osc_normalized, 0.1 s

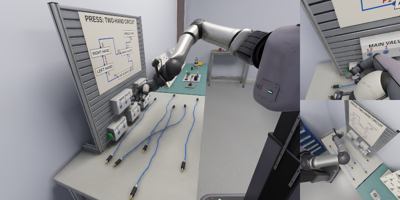R 525 -95 238, 42 73 -54, 74 -62 -25, 17, tips 13 19 105, 13 60 106, 5 37 62, -8 34 56. Base. Camera 436 380 479, 6 -90 -44, -100 -3 -8

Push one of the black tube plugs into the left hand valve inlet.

[0.071, 0.043, -0.138, -0.118, 0.015, 0.019, 0.63, 0.000, 0.007, 0.000, 0.000, 0.000, 0.000, 0.000, 0.000, 0.000, 0.000, 0.000, 0.000, 0.000, 0.000, 0.000]
